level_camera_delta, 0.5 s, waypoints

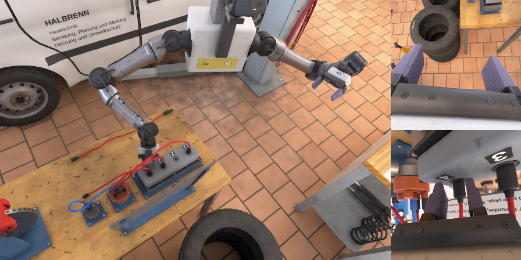R -97 1124 494, 4 78 -62, 100 2 9, 32. L 663 787 741, -65 55 -53, -47 27 84, 94. Camera 1263, 9 84 53, 99 -11 0

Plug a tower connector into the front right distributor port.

R405491510498478521500 L500500500
